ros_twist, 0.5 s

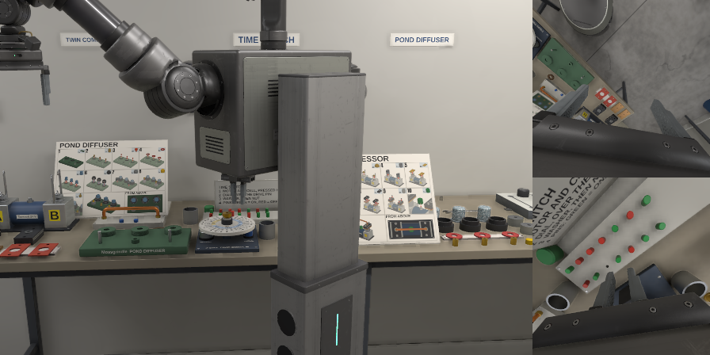R 508 -234 87, 0 0 -100, -89 -46 0, 23. L 417 477 481, 0 0 -100, 0 100 0, 110. Base. Camera -899 822 587, 74 -63 -23, -64 -77 0

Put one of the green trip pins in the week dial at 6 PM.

right_twist: {linear: {x: 0.013, y: -0.014, z: -0.089}, angular: {x: 0.00, y: 0.00, z: -0.48}}
right_gripper: {position: 0.023}
left_twist: {linear: {x: 0.000, y: 0.000, z: 0.000}, angular: {x: 0.00, y: 0.00, z: 0.00}}
left_gripper: {position: 0.110}
cmd_vel: {linear: {x: 0.000, y: 0.000}, angular: {z: 0.000}}
